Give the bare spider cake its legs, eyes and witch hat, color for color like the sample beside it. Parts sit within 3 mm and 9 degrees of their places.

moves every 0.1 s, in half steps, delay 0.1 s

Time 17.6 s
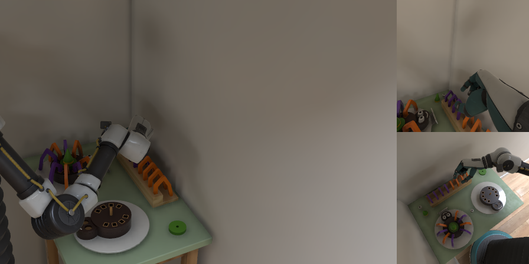C532 R463731609465575557534454582016t515525624i515568626m506543575r490540566l478539560e433714492

R513570605468458425500
R505562591465454428500
R497548573462452433500
R494538553465456443500
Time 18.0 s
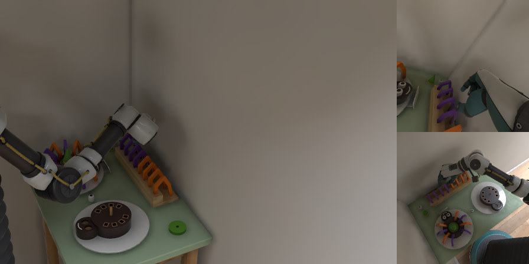C532 R467746629494593536489464593015t515525624i515568626m506543575r490540566l478539560e425716528

R494524534471464456500
R495516519479474469500
R497508509487484483500
R497504503493494491500
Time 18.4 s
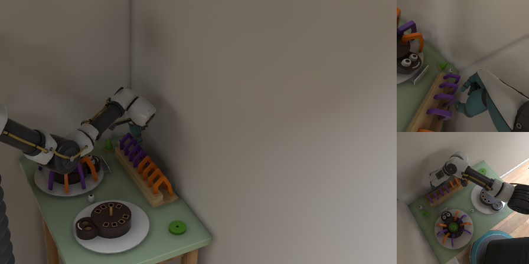C532 R467753637518597518457491590015t515525624i515568626m506543575r490540566l478539560e420708547

hold
R496498499501500498500
hold
hold
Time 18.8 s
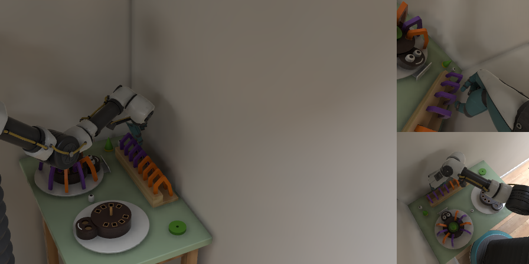C532 R467754638521597516454496589015t515525624i515568626m506543575r490540566l478539560e420707549

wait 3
R499494497
hold
hold
R496496499
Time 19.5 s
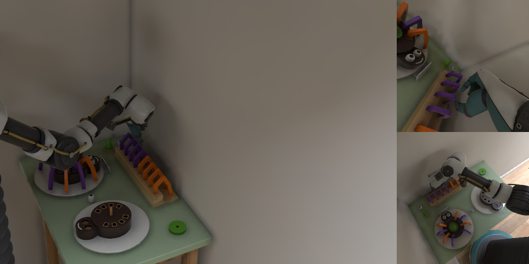C532 R467754637521596516454495589015t515525624i515568626m506543575r490540566l478539560e420707549

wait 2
R498504499t500505500i500494500
R498512499500498500500
R498520499t500502500i500497500
R498522499t500502499i500498499m500500499r500500499l500500499
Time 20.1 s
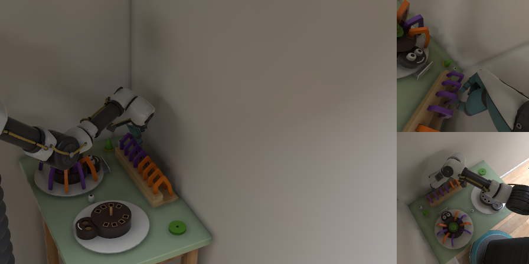C532 R467756637521597516454495588009t515529624i515563626m506543575r490540566l478539560e420707549

R499518497t499500500i500499500
R498510499t500501500i500498500
Rm500500499r500500499
R496498499t500501500i500501500m500500501r500500501l501500500
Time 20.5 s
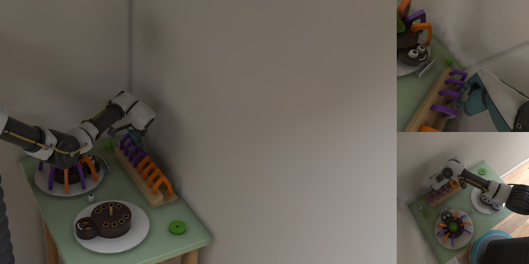C532 R468760637521597516453495588008t515530624i515562626m506543574r490540566l478539559e420707550

Rt500501500i500501500r500500501
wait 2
R498498499t500505500i501495500
hold
R498498499i501495500
Rt500504500i500495500
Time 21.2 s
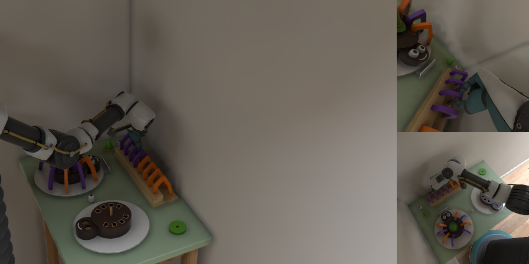C532 R468760637521596516453495588001t515535624i516559626m506543575r490540566l479539559e420707550

Rt500502500
R496494499t500504499i500496499m500500499r500500499
R496478499t500508497i501492496m500500497r500500497l500500498
R497456497t501512496i502489495
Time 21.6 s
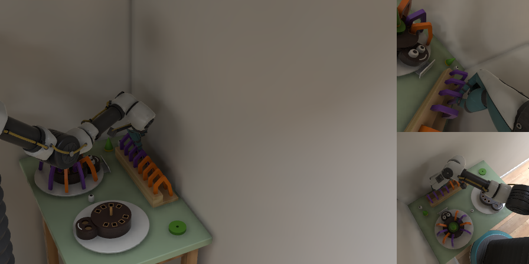C532 R468760637521597516453495588000t515535625i516557626m506543574r490540566l479539559e420707549

R498422493500502500500t501511496m500500497r500500497l500500497
R497398484500508500500t501512496m500500497r500500497
R494388464500520500500m500500497l501501498
R491398442498530499500m500500497r500500497l501501498
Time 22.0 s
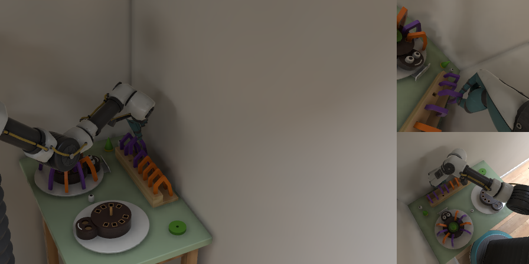C532 R468747636521596516455495589000t515536624i516556625m506543571r491540562l479539556e420708548

R491416414497544501500
R489434390499558502500m500500497r500500497l500500498
R488458374499566502500
R488472368500570500500m500500497r499501498l500500498
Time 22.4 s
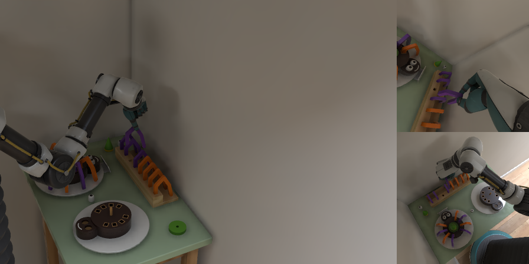C532 R466730620524597509482496598000t515536624i516556625m506544568r491540559l479540554e418717536

R488486368498572499500
R489496366497572501500m500500497r499501498l500501498
R489504366497572501500
R491512365498572499500
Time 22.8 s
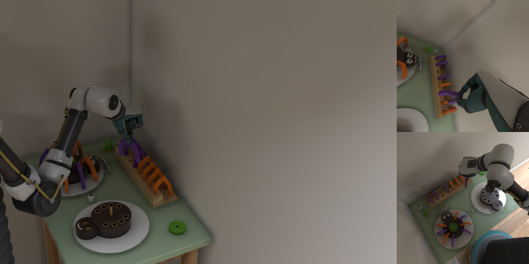C532 R465726594525597497529495595000t515536624i516556625m507544564r490541557l479541552e412725517

R491520367498572499500m500501499r500502499l500501500
R490526369498570499500
R491538371497570501500
R492550376497566501500
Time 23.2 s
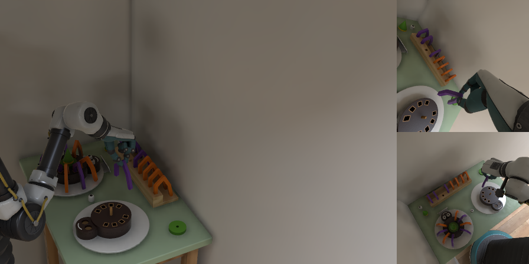C532 R463730567521597486570495571000t515536624i516556625m507545563r490542556l478542551e406728498

R494566394498558499500
R495580415498546499500
R496580447498530499500
R496568475
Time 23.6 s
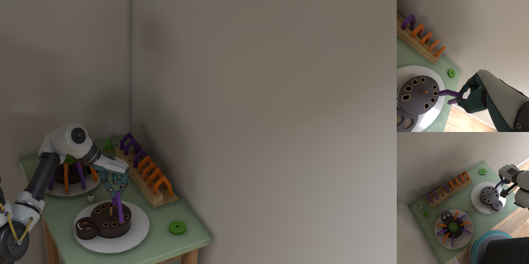C532 R461742545513597479592496538000t515536624i516556625m507545563r490543556l478542551e402725478

R498544495500504500500
R500526500
R499510502
hold
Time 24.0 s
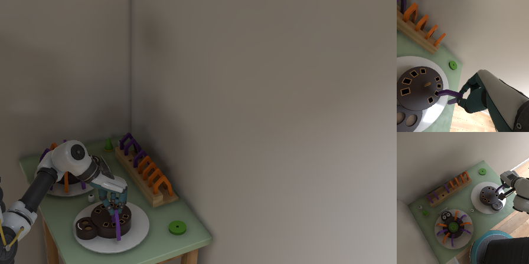C532 R461753541512597478595496532000t515536624i516556625m507545563r490543556l478542551e397725474

hold
hold
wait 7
R501500504
R500500506
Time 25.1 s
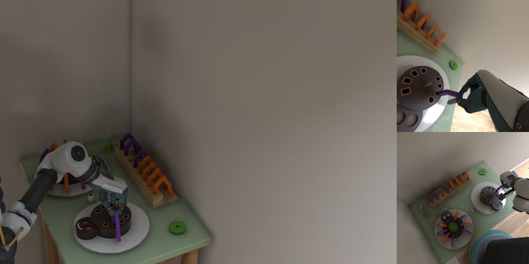C532 R461753541512597478595496532000t515536624i516556625m507545563r490543556l478542551e397725474

hold
hold
hold
R499500502498502499500
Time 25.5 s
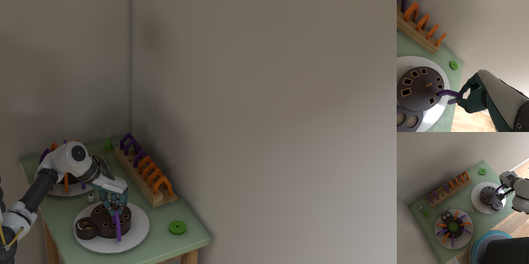C532 R461754542512597478595496532000t515536624i516556625m507545563r490543556l478542551e397725475

R501504504498504499500
R501508504
R499512504
R497518503
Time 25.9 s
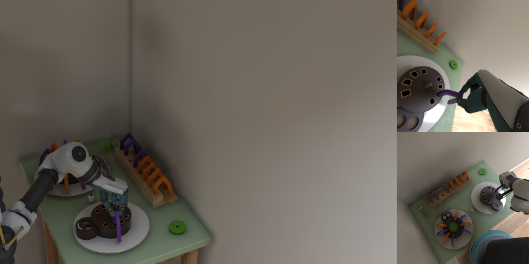C532 R462755542512597478595496530000t515536624i516556625m507545563r490543556l478542551e396726476

R497520503
R499520504
R499516504
R499510504
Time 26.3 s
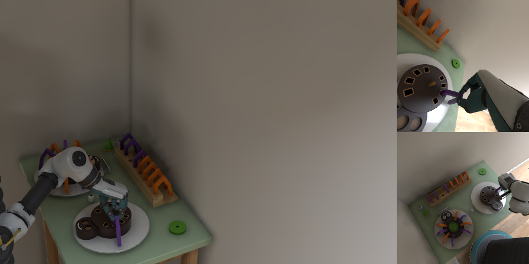C532 R462759542512597477595496530000t515536624i516556625m507545563r490543556l478542551e394726477

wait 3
Rt503511497
hold
hold
R499498502t501506498i501495498
Rt499500500i500499500
Rt500498500i500502500
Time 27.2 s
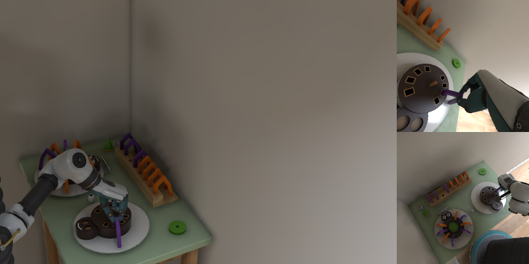C532 R461760542512597478595496530000t515536624i516557625m507545563r490543556l478542551e394726477

R499494504t500496500i499504500
R499478504t500490500i499510500m500500502r500499502l500499501
R498458510500496500500i499510500m500497504r500497503l501498505
R504444536502480501500i500506500m500499507r500498506l500499503
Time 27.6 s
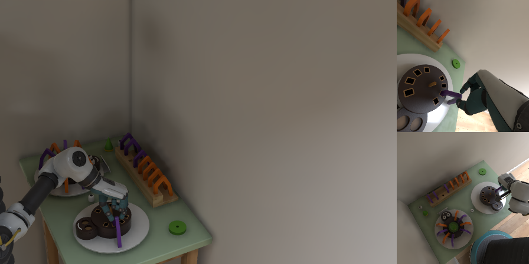C532 R461757543512597478595496531012t514528624i515566625m507544564r490541558l478541553e395726477

R507440569501462503500t501498500i500502500m500500504r500499504l501498505
R510454601501444503500m500500503l501499504
R511470621502432501500m500501504r500500502
R514486631504424501500r500500502l500500502
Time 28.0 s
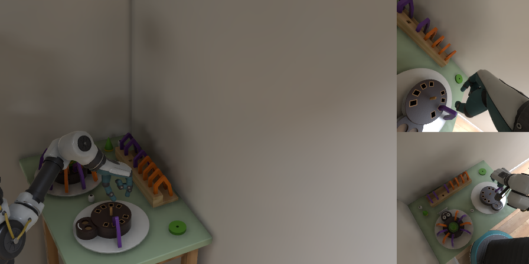C532 R464748560517597484579496561015t515526624i515568625m507543570r490540562l479539558e400728487

R516492631503422503500m499501503r500500502
R517498629503424503500m499500502r500500502l500500501
R514502631503424503500r500500502
R514504631503422503500m500500502r500500502
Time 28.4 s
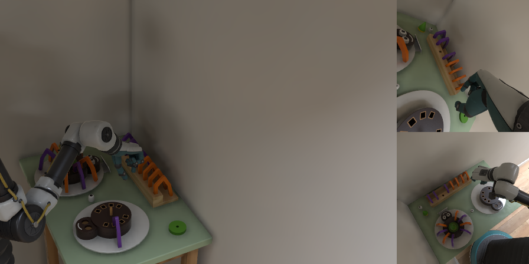C532 R467747583521598493544497590015t515526624i515568625m506544573r490540564l478539559e407728499

R516506631503422503500
R518510628503426503500
R517512623501428504500
R513514611501434504500
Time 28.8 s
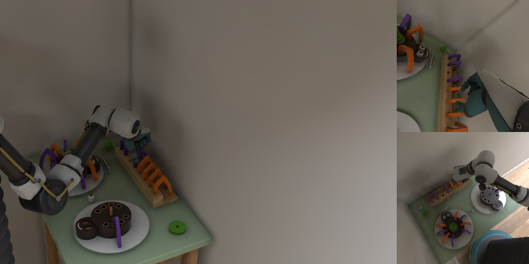C532 R470749609519598505493497600015t515526624i515568625m506544574r490540566l478539559e417722519

R510514597501442503500
R505512570501458503500
R503508546502472501500
R499506521500486500500
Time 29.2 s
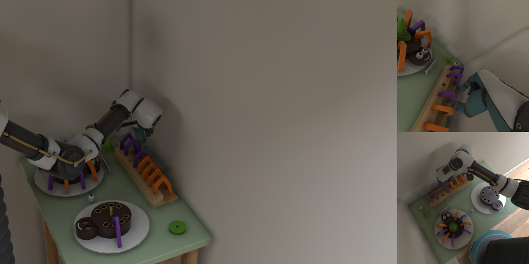C532 R472752627514598510459496591015t515526624i515568625m506544574r490540566l478539559e425710541

R498504510500492500500
hold
hold
hold
